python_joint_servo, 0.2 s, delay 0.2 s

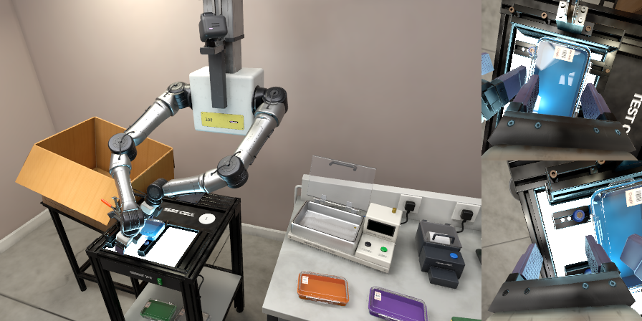R joints 69 20 -107 60 -110 85 140, 571 -245 39, -14 -46 -88, -99 6 12, 74. L joints 60 -9 -100 68 -126 47 1, 449 -240 67, 18 -46 -87, -98 -9 -16, 72. Torso joints 502. Base. Camera 1308 530 902, -83 -30 -47, -33 94 -3
right.servo_j([1.199, 0.356, -1.867, 1.042, -1.920, 1.481, 2.443])
right.gripper.move(0.074)
left.servo_j([1.042, -0.155, -1.737, 1.190, -2.206, 0.821, 0.011])
left.gripper.move(0.072)
torso.move(0.502)
base.move(0.000, 0.000, 0.000)

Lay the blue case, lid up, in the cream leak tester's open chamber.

right.servo_j([1.204, 0.381, -1.870, 1.101, -1.925, 1.489, 2.476])
left.servo_j([1.045, -0.161, -1.731, 1.158, -2.181, 0.810, -0.023])
